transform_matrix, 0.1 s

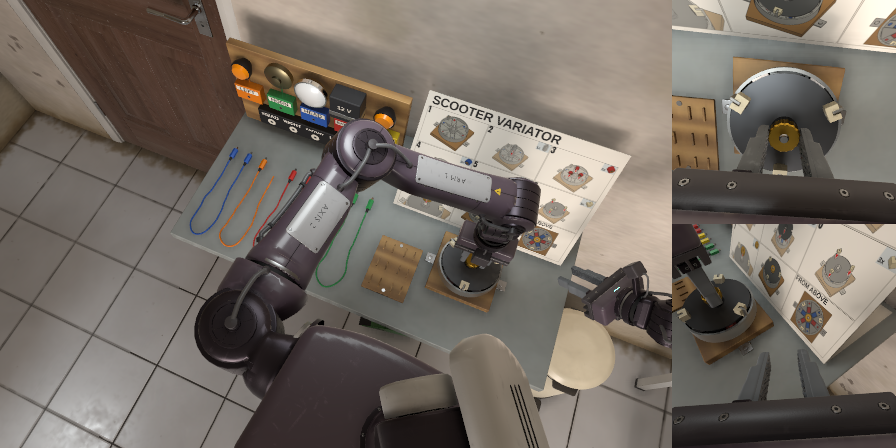R 540 -208 117, 32 69 -66, 91 -42 0, 29. L 490 -18 87, 0 0 -100, 12 -99 0, 33. Base. Camera 28 48 1093, 35 22 -91, 50 -86 -1
right matrix: 0.275 0.908 0.316 0.540 0.595 -0.419 0.686 -0.208 0.755 -0.001 -0.656 0.117; gripper: 0.029
left matrix: 0.992 0.124 -0.003 0.490 0.124 -0.992 0.003 -0.018 -0.003 -0.003 -1.000 0.087; gripper: 0.033
base: 0.000 0.000 0.000

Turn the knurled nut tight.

right matrix: 0.276 0.908 0.316 0.541 0.597 -0.419 0.684 -0.208 0.754 0.000 -0.657 0.117
left matrix: 0.954 -0.299 -0.003 0.492 -0.298 -0.954 0.005 -0.019 -0.004 -0.004 -1.000 0.087; gripper: 0.000
